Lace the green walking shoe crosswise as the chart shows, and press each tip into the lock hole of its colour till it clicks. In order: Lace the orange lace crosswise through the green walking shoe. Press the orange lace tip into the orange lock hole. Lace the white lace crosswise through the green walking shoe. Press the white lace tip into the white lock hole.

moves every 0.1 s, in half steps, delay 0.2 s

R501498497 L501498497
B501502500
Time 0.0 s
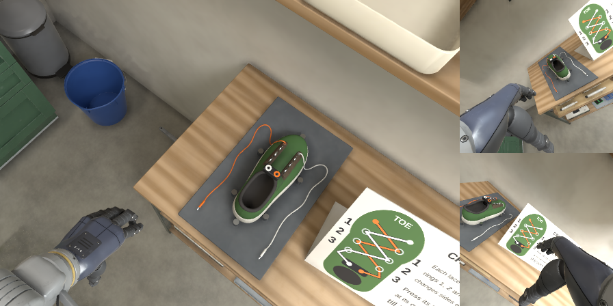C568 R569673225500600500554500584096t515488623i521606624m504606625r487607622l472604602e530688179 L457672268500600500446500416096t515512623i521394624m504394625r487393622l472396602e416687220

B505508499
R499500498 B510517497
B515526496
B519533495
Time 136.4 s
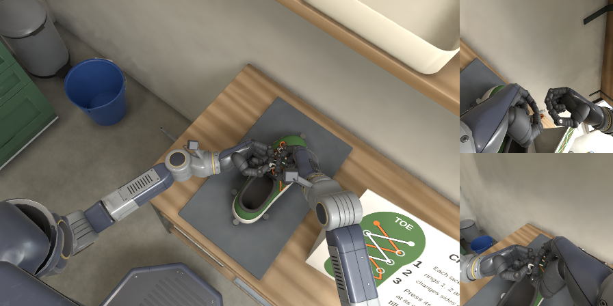C568 R538708324455588515533501594000t518539606i520551608m507544568r490541561l478540555e578679220 L537713324583484447445495416000t518462606i519447608m507456568r490459560l478459554e417729284

R487502506490504467500 L497500497496500502500
R492506501489504472500 L498502496
R494508501492504477500 L499502498
R496508500496502486500
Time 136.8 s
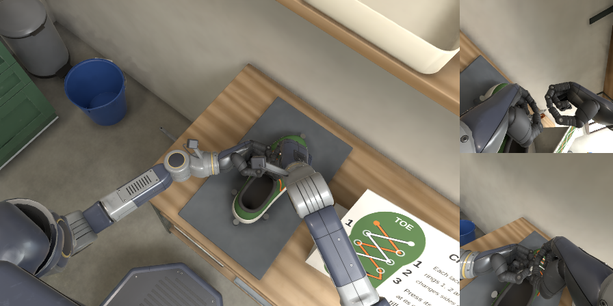C568 R536708325476597509536500593000t518539606i520551608m507544568r490541561l478540555e578670227 L536714324583484447445491417000t518462606i519447608m507456568r490459560l478459554e416729284

R497510499498500495500 L499500498
R498510496
R498508496t500503499i500497498 L499500498
R498512496t500505498i500495497m500500498r500501498l500500498
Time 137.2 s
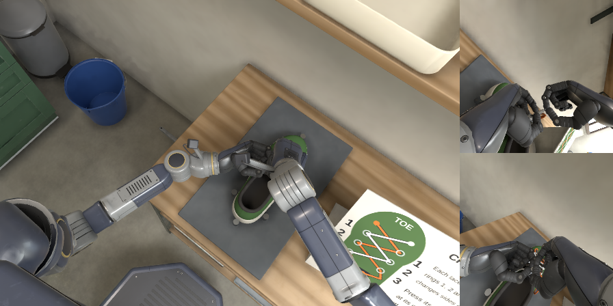C568 R536710325487599505538500593000t518539606i520550607m507544568r490541561l478540555e576668232 L537714324583484447446491417000t518462606i519446609m507456568r490459560l478459554e416729284

R497514497m500500497r500501497
R497516497m500500497l501501498
R497518497m500500497r500501498l501501498 L499500498
R498518496m500501498r500501498l500501498
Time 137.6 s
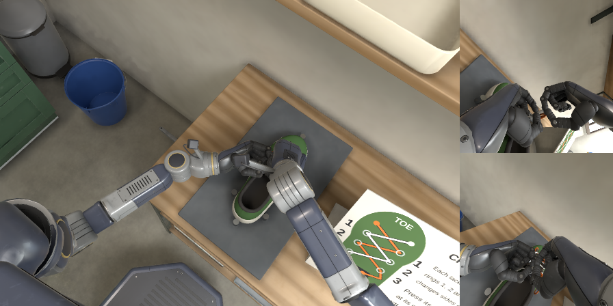C568 R535712325487599505538500593000t517540605i519551607m507544566r490542559l478540554e576669232 L537714324583484447446491417000t517462606i519446609m507456568r490459560l478459554e416729284

R498518496m500501498
L499498498
Rr500501499
hold
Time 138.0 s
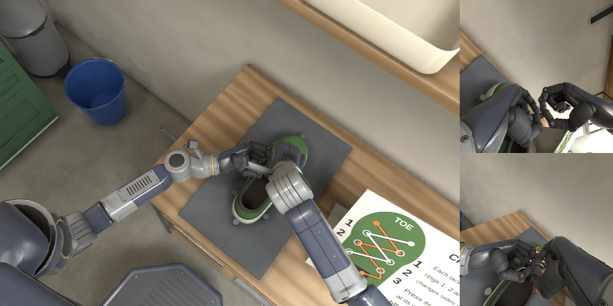C568 R535713325487599505538500593000t517540605i519551607m507545564r490543557l478542552e576670232 L537715324583484447445491417000t517462606i519446609m507456568r490459560l478459554e417729284

hold
R498498496 L499498498502500504500
R498486496e501488502 L499498498506500508500
R501478497e503482501 L497496499508500512500e483488530
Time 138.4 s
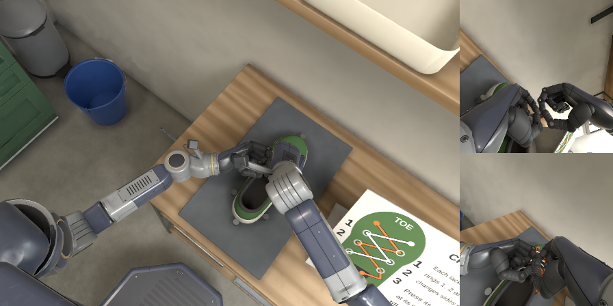C568 R535713325487599505538500593000t517540605i519551607m507545563r490543556l478542551e576669232 L536715324583484447446491417000t517462606i519446609m507456568r490459560l478459554e416729284

R503472497 L497496499509500516500
R504474494t501504498 L497496499510500513500
R504480494 L497496499506500508500
Ri501496498
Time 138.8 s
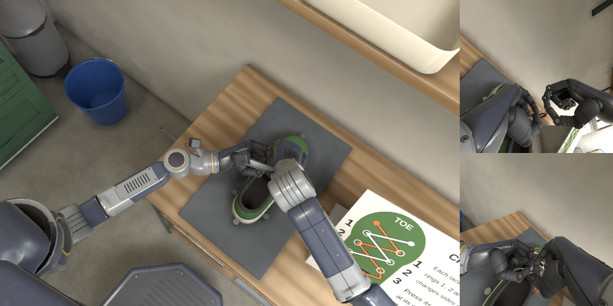C568 R536709325487599505538500593000t517540606i519550607m507545563r490543556l478542551e577667232 L537715324584494446446490416000t517462606i519446609m507456568r490459560l478459554e413727289

R499496498 L498496496501500502500
hold
Rt500502499i500498499
Rt500501499i500499499m500500502r500499501l501500501
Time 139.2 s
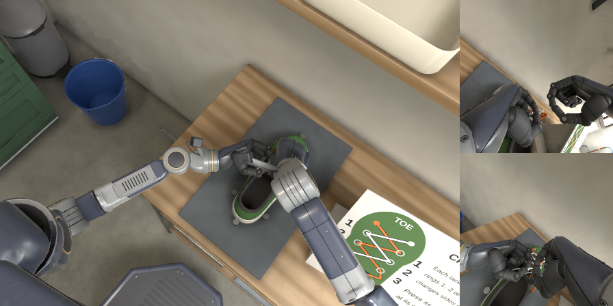C568 R537707324487599505538500593000t517540606i520550607m507545563r490543556l478542551e577666231 L536714324584499446447491416000t517462606i519446609m507456568r490459560l478459554e411725292

Rm500500503r500499502 Ll500500501
Rt501498500i500503500m500500502r500500503l501499502 Lt500499500i500501500l500500501
Rt501493500i499510500m500499507r500500504l501498503 Lt500501500i500499500l500500499
Rt500490501i498514501m500498508r500498507l501498506 Lt500502500i500498500l500500499
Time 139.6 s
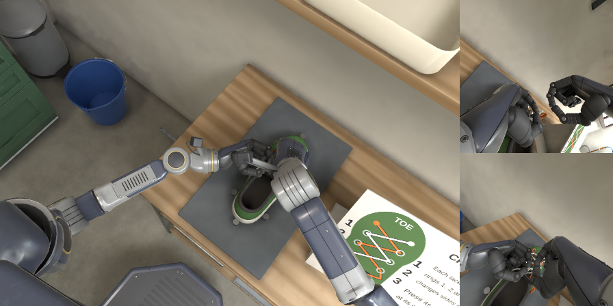C568 R537707324487599505538500593000t517539606i520551607m507545565r490543558l479541552e577666231 L536714324584499446447491416000t517462606i519446609m507456568r490459560l478459555e411725292

Rm499499507l500499505 L499500498t500504500i499496500
Rt500496500i499505500 Lt500506500i499493500m500500501l500500501
Rr500500502l500500502 Lt500507501i499491499m500500502r500500502
Rr500500501 Lr500500503l500500503
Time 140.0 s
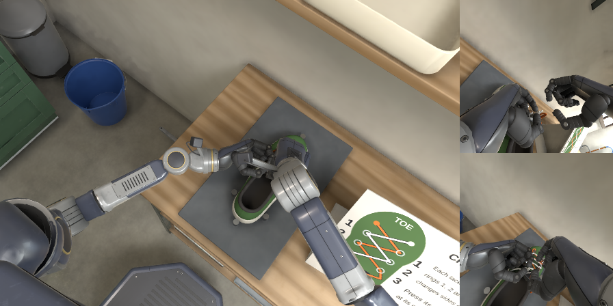C568 R537707324487599505538500593009t517530607i518564608m506543573r490541564l479539558e577666231 L536714324584499446447491416000t517465606i518443609m507456568r490459560l478459554e411725292

Lt501502500m499500505r500500503l500500502
Li500499500
Lr500500502l500500502
L499498498m500500502
